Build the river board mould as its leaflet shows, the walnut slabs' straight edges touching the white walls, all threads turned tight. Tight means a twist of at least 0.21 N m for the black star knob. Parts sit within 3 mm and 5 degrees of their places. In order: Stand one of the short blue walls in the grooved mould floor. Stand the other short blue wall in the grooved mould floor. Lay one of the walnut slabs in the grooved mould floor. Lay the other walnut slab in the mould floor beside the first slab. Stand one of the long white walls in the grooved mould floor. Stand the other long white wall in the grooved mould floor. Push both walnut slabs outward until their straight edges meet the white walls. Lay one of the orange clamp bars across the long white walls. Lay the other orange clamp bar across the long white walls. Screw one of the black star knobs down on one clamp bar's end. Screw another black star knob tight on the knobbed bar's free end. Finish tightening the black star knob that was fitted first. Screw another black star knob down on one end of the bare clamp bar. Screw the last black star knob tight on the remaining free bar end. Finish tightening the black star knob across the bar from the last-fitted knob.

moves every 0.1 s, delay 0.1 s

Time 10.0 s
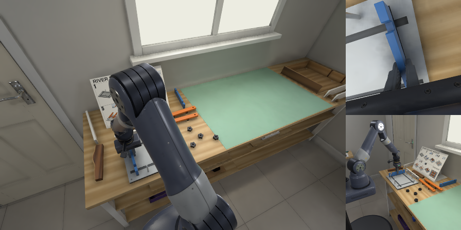C546 R448678354501600500408500461012e481550317

R501500499500500501500
R501502499501500501500
R501503499502500501500
R501503499
R502502498
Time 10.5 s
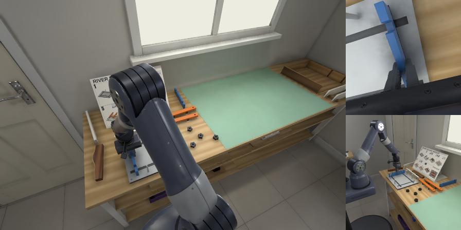C546 R449679354499600502408500461012e480550317

R502502498
R501501499
R501502500499500500500
R501502500499500500500
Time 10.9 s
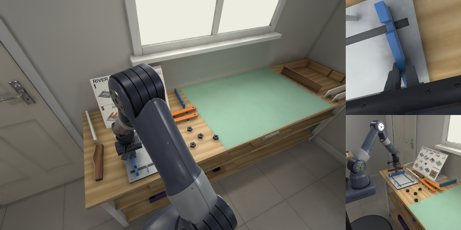C546 R449680353500600501408500461012e480551318

R500503500499500500500
hold
R501502500
R501502500
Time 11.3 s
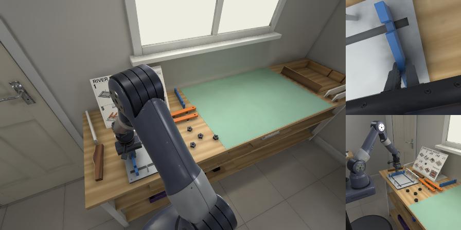C546 R449680353500600499408500461012e480551318

hold
R501502500500500500510
R501502500500500500509
hold
hold
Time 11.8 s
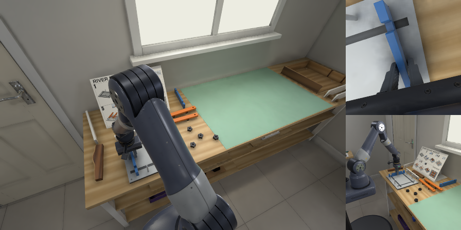C546 R449681353500600499408500461021e480552319

R501497500
R501487500
R502475501500501500505
R505463505501505500500
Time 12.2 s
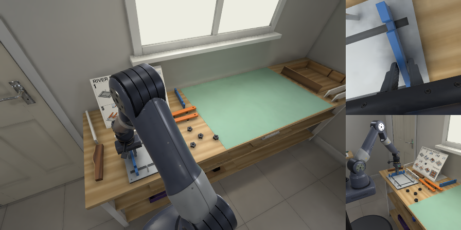C546 R449675354500600499408500462021e482549316

R509459513501512500500
R518469528502524501500
R526486541503535502500
R531497547503540503500
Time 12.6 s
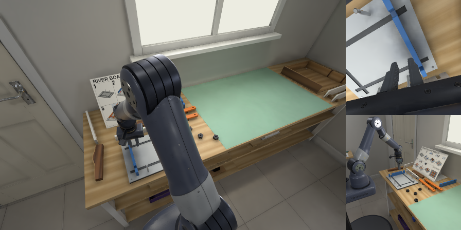C546 R458663367498600503400498502026e491544315

R531499548503541503500
R530500547503541503500
R530500547503541504500
R531500548503541505500
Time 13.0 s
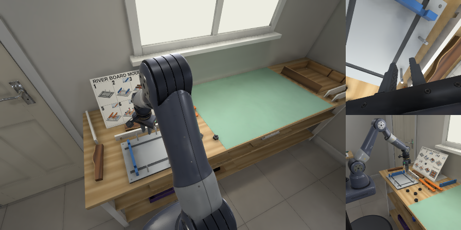C546 R469663385497600508416493554026e497548324

R531499548503541505500
R530499548503541506500
R530499546502540506500
R530499546502540507500
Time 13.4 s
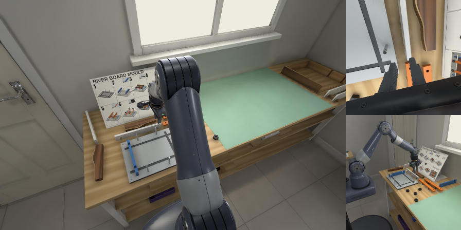C546 R484663409495599514470485594026e503553334

R530500547502541508500
R530500547502541508500
R530499547502540508500
R530499547501540509500
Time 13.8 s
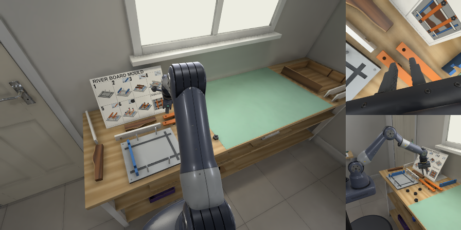C546 R495663427493598520524483595026e510563343

R531499547501540510500
R530499546501539511500
R529499546501539511500
R529503545501538511500
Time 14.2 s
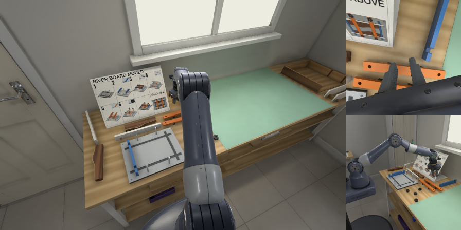C546 R510663450491596525581492558026e517578353

R526508542501535511500
R519515529501525508500
R509521514501512504500
R503514504501504501500
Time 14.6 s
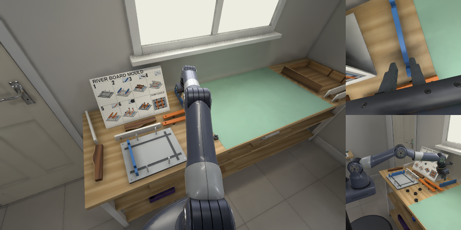C546 R517670460490595529595501531026e521596360

R500505501
hold
hold
hold
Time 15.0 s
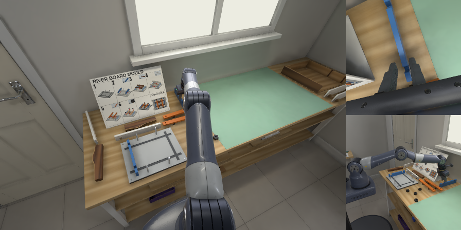C546 R517671460490595529595501531026e521597361

hold
R500499498
hold
hold
hold
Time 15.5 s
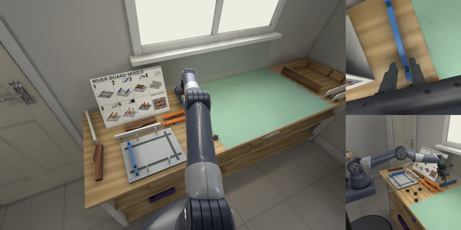C546 R517671460490595529595501531026e521597360

R499505501
R499512503500501500500
R499519503
R500521502
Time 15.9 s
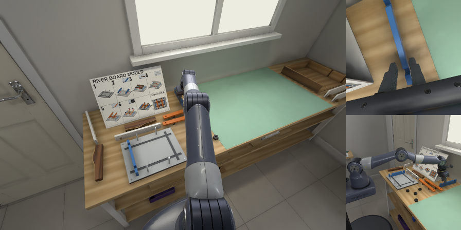C546 R516677462490595529595501530026e521602362

R500518500
R500512499
R500505499
R500501499
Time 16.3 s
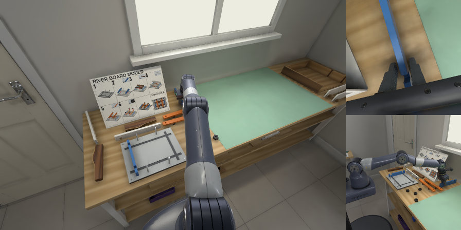C546 R516682462490595529595501530026e521606362

hold
R500499499500500500474
hold
hold
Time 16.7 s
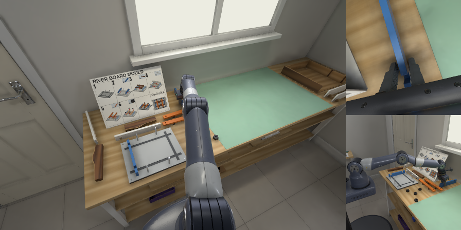C546 R516682462490595529595501530014e521606362

hold
hold
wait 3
R501488498
R502476496500498499500
